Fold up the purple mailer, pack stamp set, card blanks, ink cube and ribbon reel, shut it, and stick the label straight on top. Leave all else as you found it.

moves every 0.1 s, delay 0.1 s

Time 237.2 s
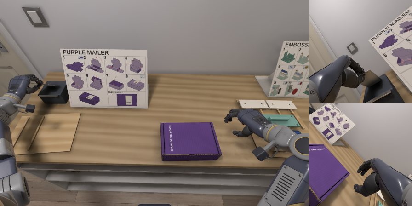C550 R573623327488594532468466588035t515522625i524572626m506572625r490540566l479539559e557631239 L360619385501564576499576436000t514459623i523449626m507448624r490457556l478458551e402611267 E500550

L501476475e494504476
L501484476
L501493488
hold
hold
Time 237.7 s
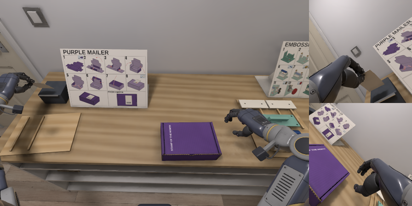C550 R573622327488594533468465588035t515522625i524572626m506572625r490540566l479539559e557631239 L360611376501564577499577436000t514459623i523449626m507448624r490457556l478458551e400613258 E500550

hold
L504497487
L509496473
L517496461500501500500t501488496i498509496
L524495454
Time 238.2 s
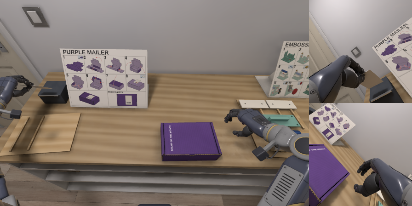C550 R573622327488594532468466588035t515522625i524572626m506572625r490540566l479539559e557631239 L363610369501564577499577436000t514459623i523449626m507448624r490457556l478458551e402615254 E500550

L531496454500502500500e532520469
L537498457e539519474
L543498462500502499500e548519484
L547498468500503499500e558518497
L550499473e561514503
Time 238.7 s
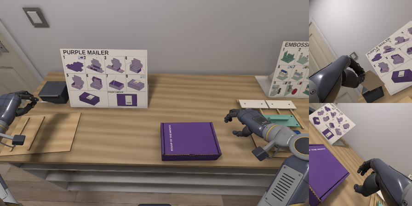C550 R573623327488594532468466588035t515522625i524572626m506572625r490540566l479539559e557631239 L382609346502564577498577436000t514459623i523449625m507447624r490457556l478458551e423627239 E500550

L552500477500502500500e561508501
L553499481500502500500
L555499486500503500500t502489496i498508497m499507496
L556500490e558490494
L555500493499502499500e554485489
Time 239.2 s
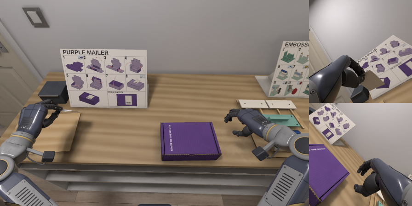C550 R573623327488594532468466588035t515522625i524572626m506572625r490540566l479539559e557631239 L411608335504564577496577436000t514459623i523449626m507447624r490457556l478458551e458630240 E500550

L547500496499502499500e544484488
L536500499500502500500e533485490
L526500500e522489492
L518500500
L509500500
